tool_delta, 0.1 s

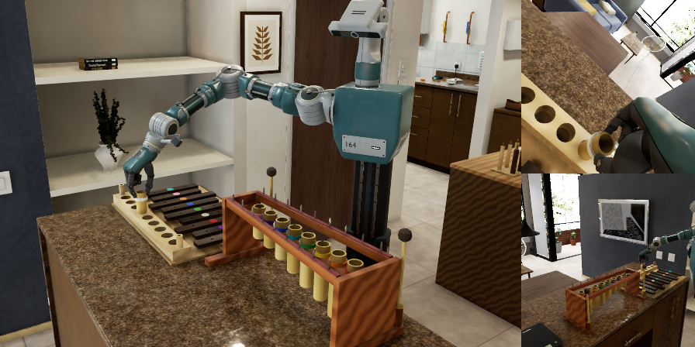R -370 557 1467, -1 100 1, -75 0 -66, 15, tips 15 25 124, 16 67 125, 7 44 69, -9 40 61, -21 40 55. Base. Camera 663, 0 32 95, 100 -1 0

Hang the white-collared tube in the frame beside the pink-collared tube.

R500500479500500500486t501512497i501488497m500500497r500500497l500500498
